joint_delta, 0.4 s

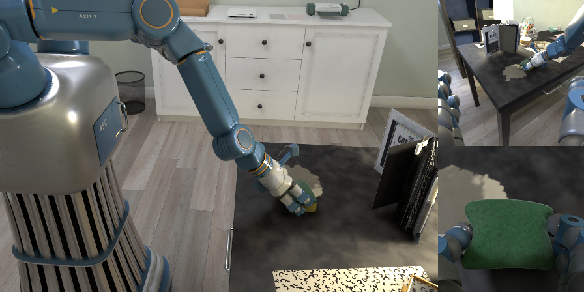R joints -22 94 -51 75 149 32 -41, 675 -132 788, 70 13 -70, 27 -96 9, 71, tips 0 -48 116, 16 45 117, -14 46 117. L joints 49 41 -2 142 -81 -74 74, 373 215 1011, 81 -57 -13, -57 -82 8, 115, tips 0 72 116, 15 -71 117, -15 -71 117. Torso joints 254. Camera 545 -844 1357, -7 85 -53, 100 8 0

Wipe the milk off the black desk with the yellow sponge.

R496490499514494503500485t500504500i499498500m499495500
